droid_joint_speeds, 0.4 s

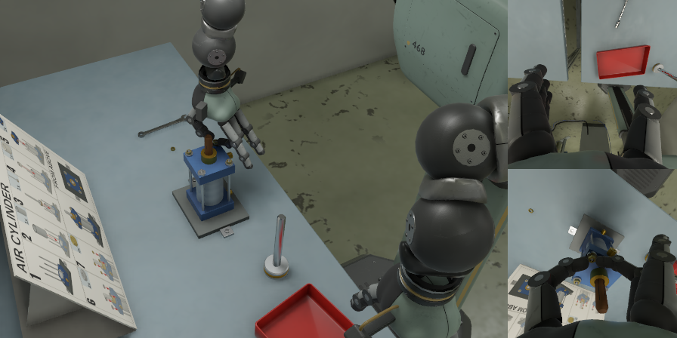R joints 113 38 -118 113 -71 12 40, 489 -194 157, 0 0 -100, -54 84 1, 9, tips 0 -14 129, 23 91 139, 0 12 131, -23 89 140. L joints -33 139 32 90 -78 39 -148, 536 401 340, 0 0 -100, 0 -100 0, 126, tips 0 76 145, 23 -74 147, 0 -74 147, -23 -74 147. Torso joints 812. Base. Camera 866 606 996, -35 -60 -72, -88 47 4

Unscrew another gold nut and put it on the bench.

[-0.09, 0.03, 0.13, -0.01, -0.10, -0.04, 1.43, 0.94, 0.000, 0.004, 0.000, 0.000, 0.016, -0.014, 0.000, 0.000, 0.000, 0.000, 0.021, -0.017, 0.00, 0.00, 0.00, 0.00, 0.00, 0.00, 0.00, 0.00, 0.000, 0.000, 0.000, 0.000, 0.000, 0.000, 0.000, 0.000, 0.000, 0.000, 0.000, 0.000, 0.001, 0.000, 0.000, 0.000]
